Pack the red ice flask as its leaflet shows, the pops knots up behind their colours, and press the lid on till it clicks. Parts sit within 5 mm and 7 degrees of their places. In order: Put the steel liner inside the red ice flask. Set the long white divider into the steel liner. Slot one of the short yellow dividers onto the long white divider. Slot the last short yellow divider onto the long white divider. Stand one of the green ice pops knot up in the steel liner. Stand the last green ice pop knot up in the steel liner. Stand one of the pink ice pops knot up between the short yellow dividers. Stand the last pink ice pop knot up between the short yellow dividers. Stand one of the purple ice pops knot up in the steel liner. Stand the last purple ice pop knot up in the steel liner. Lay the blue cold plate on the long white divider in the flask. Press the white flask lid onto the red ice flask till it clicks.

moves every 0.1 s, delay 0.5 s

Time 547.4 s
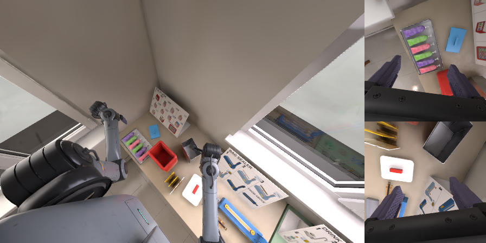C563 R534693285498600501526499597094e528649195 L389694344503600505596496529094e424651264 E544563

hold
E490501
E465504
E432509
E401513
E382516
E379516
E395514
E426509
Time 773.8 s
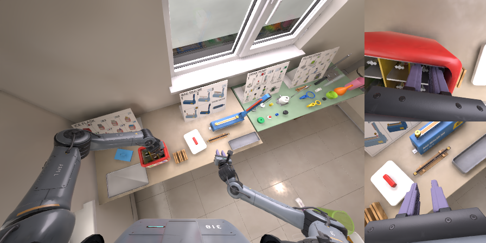C569 R569720279511577563599500483026e623630202 L461730287499600508594498533019e406610270 E500569

L500492500
L500492500
L500494500
L500496500
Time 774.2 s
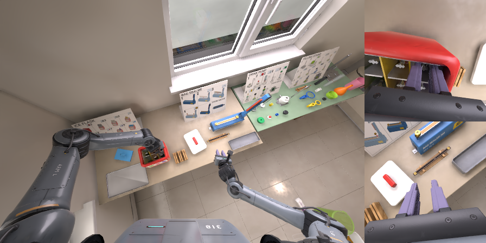C569 R569720279511577563599500483026e623630202 L461728287499600508594498533019e405609271 E500569

hold
hold
hold
L494500491500497500497
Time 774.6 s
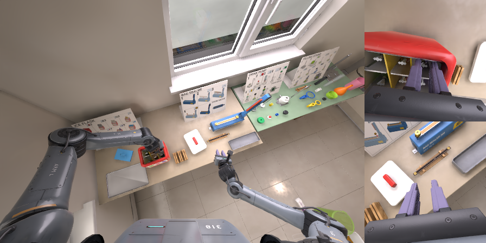C569 R569720279511577563599500483026e623630202 L461725287499600508594498533019e404607271 E500569

L488500480500494500496
L484500473499492501500
L483500471499491501500e484499489
L483500471500491501500
L484501474500491501500
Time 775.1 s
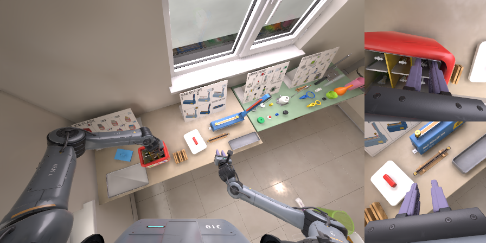C569 R569720279511577563599500483026e623630202 L461724286499600509594498534019e403607270 E500569

L489503482499494500500
L495506492
L499507498
L500506499
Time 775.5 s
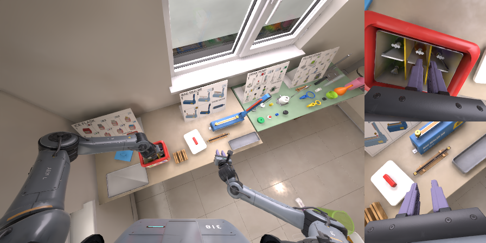C569 R569720279511577563599500483026e623630202 L454724275497600508589499545015e395607265 E500569

L500504500
L500503500
hold
hold
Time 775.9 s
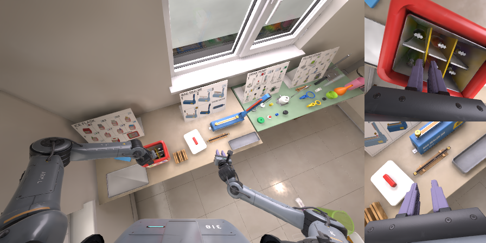C569 R569720279511577563599500483026e623630202 L450726268496600507586500551015e393609262 E500569

hold
L500500500500500500497
hold
hold
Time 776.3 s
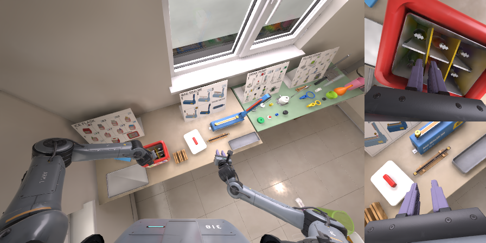C569 R569720279511577563599500483026e623630202 L450728268496600507586500551015e393609262 E500569

hold
L500500500500500500497
L500500500500500500497
hold
L500500500500500500497
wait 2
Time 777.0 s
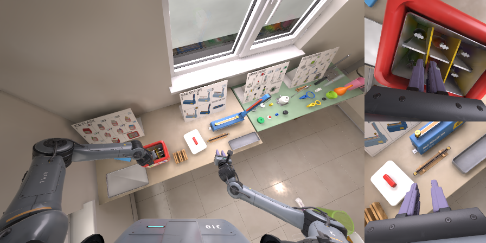C569 R569720279511577563599500483026e623630202 L450728268496600507586500551011e393609262 E500569

hold
hold
L499500500500502500500
L499500500500505500500
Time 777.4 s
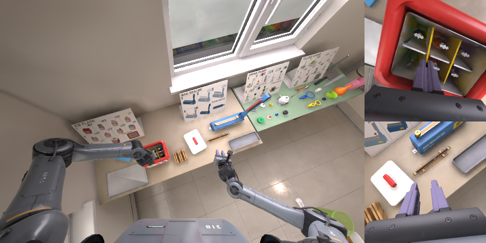C569 R569720279511577563599500483026e623630202 L450728268496600507586500551003e393609262 E500569

L499500499500507500500
L499500499500507500500
L498500499500506500500
L498500499501507500500
L499500500501507500500
L499500500500506500500
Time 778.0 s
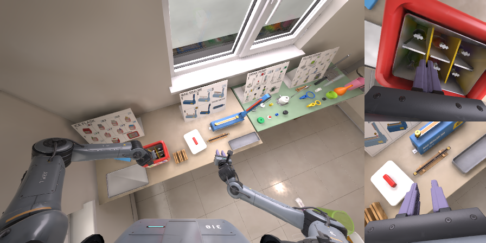C569 R569720279511577563599500483026e623630202 L449728268497600507589500546003e393609262 E500569

hold
L499500500
hold
hold
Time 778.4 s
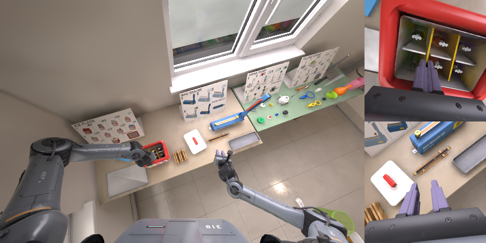C569 R569720279511577563599500483026e623630202 L449728267497600508593500536003e393608262 E500569

L500500500500500500512
hold
hold
hold
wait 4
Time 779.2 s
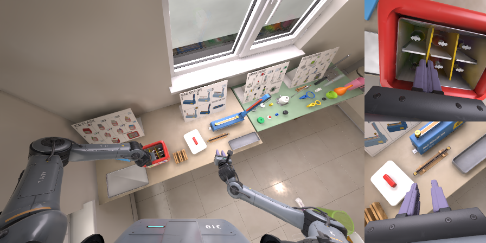C569 R569720279511577563599500483026e623630202 L449728267498600508594500533003e392608262 E500569

L500494500
L501490500
L507491503500498500500
L514495505500495500500e512502509
L521498507500492500500
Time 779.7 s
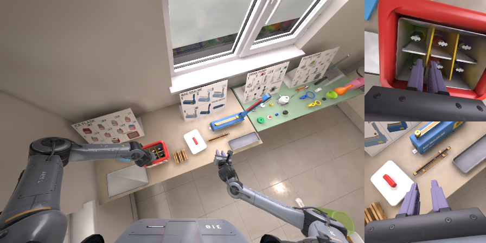C569 R569720279511577563599500483026e623630202 L449728267498600508594500533015e392608262 E500569

L523500509500492500500
L520500507500493500500
L514500505500494501500
L508500502
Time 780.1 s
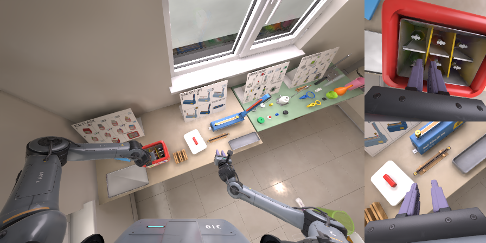C569 R569720279511577563599500483026e623631202 L451725268498600508593500536015e394607264 E500569

L504500501500499500500
hold
hold
hold
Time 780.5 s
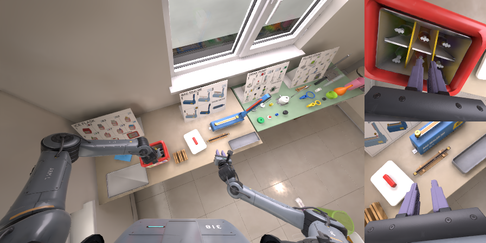C569 R569720279511577563599500483026e623630202 L459724271497600507589499546015e401610267 E500569

L500503500
L500506500
L500507500
L501506500
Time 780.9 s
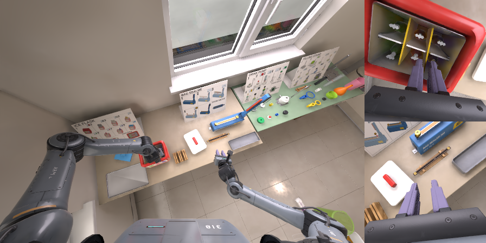C569 R569720279511577563599500483026e623630202 L461724272496600507588500548015e402611267 E500569

L500505500
L500503500
hold
hold
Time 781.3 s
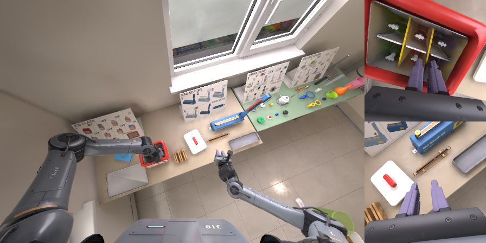C569 R569720279511577563599500483026e623630202 L461726272496600507588500548015e402611267 E500569

L501500500500500500497
hold
L500500500
L499500500500500500497
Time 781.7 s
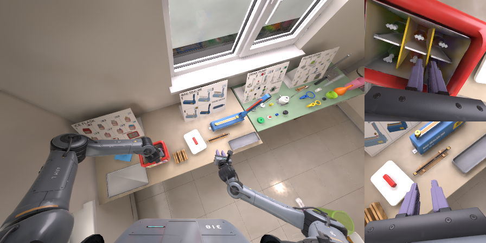C569 R569720279511577563599500483026e623630202 L461728272496600507588500548015e403612267 E500569

hold
L500500500500500500497
hold
hold
hold
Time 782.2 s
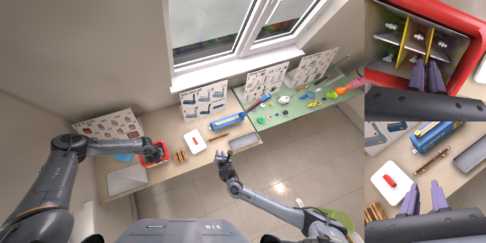C569 R569720279511577563599500483026e623630202 L461728272496600507588500548008e403612267 E500569

hold
L500500500500503500500
L499500499500506500500
L499500499500507500500
L498500499500507500500
L498500499500507500500
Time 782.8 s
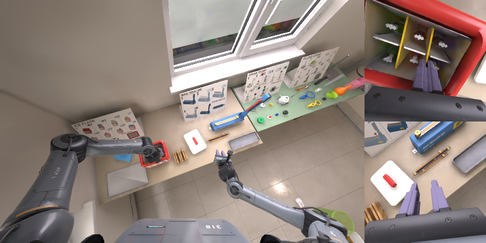C569 R569720279511577563599500483026e623630202 L461728272496600507588500548003e403612267 E500569

L498500499500507500500
L499500500500507500500
L499500500500506500500
L498500500500506500500
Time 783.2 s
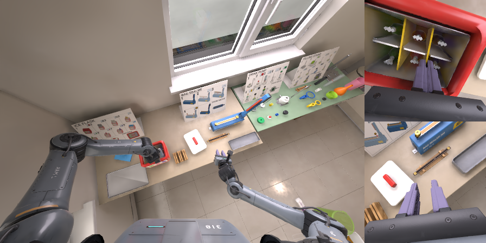C569 R569720279511577563599500483026e623630202 L461728272497600508592500539003e402611267 E500569

L498500500500506500500
L499500500500504500500
hold
L500500500500498500500
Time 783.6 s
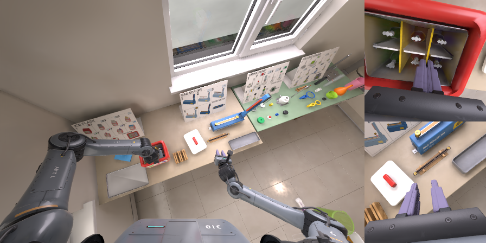C569 R569720279511577563599500483026e623630202 L460728271498600508596500529003e402610268 E500569

L501500500500494500500
L502500500500493500500
L502500501500494500500
L500500501500496500500
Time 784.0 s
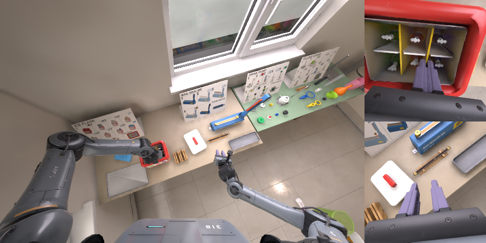C569 R569720279511577563599500483026e623630202 L459728271498600508597500523003e402610268 E500569

L500500500
hold
hold
L500500500500500500512
